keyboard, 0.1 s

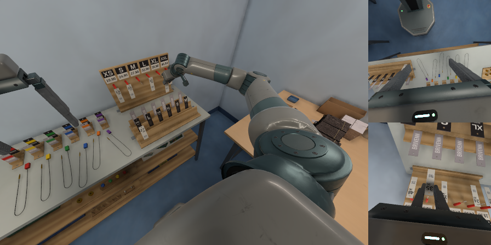R -116 442 746, -42 71 57, -81 0 -59, 27. L -354 248 179, 0 100 0, -80 0 -60, 128. Base. Camera 621, 0 75 66, 100 0 0

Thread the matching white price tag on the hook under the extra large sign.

R> a4 r2 w6 x3
